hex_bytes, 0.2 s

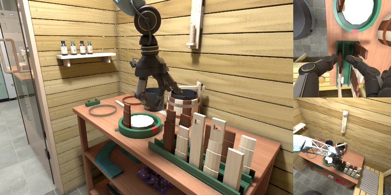R 23 218 606, 7 100 6, 74 -9 67, 17, tips 0 -22 175, 30 125 157, 0 19 178, -30 122 159. Camera 1191, 0 31 95, 100 0 0

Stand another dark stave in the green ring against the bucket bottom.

5E080282E7F07FD7E0E2A800800800800800800800800800800800800
